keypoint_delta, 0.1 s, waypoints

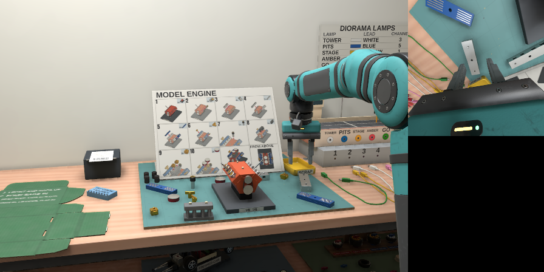R 297 375 1170, 4 100 0, -99 4 14, 48. Camera 473, 0 24 97, 100 1 0

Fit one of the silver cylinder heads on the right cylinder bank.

R518524508498501500498500500
